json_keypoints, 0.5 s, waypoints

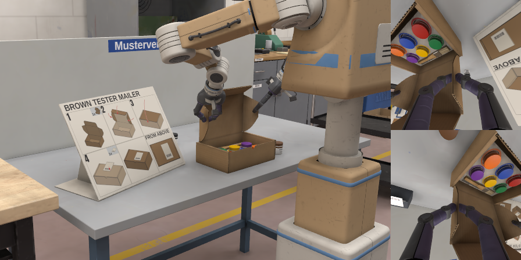R 447 -136 171, 54 30 -79, -49 87 0, 0, tips 0 -6 145, 0 8 146. L 451 123 171, 53 -32 -79, 52 85 0, 0, tips 0 6 145, 0 -8 146. Base. Camera -700 1246 548, 71 -66 -25, -68 -73 2
{"right": {"points": [382.7, -172.0, 265.8, 452.1, -144.7, 171.2, 442.3, -127.3, 171.2], "thumb": [0.0, -6.0, 145.2], "index": [0.0, 8.1, 145.6]}, "left": {"points": [388.1, 161.1, 266.1, 456.3, 131.5, 171.4, 445.9, 114.4, 171.3], "thumb": [0.0, 5.9, 145.4], "index": [0.0, -8.4, 145.8]}, "base": [0.0, 0.0, 0.000]}

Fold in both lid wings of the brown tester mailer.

{"right": {"points": [375.5, -128.1, 266.6, 449.4, -118.6, 172.0, 443.9, -98.4, 172.0], "thumb": [0.0, 4.5, 140.2], "index": [0.0, -6.3, 138.8]}, "left": {"points": [378.3, 118.0, 266.3, 452.1, 106.2, 171.9, 445.9, 86.6, 171.7], "thumb": [0.0, -4.3, 140.6], "index": [0.0, 6.6, 139.0]}}
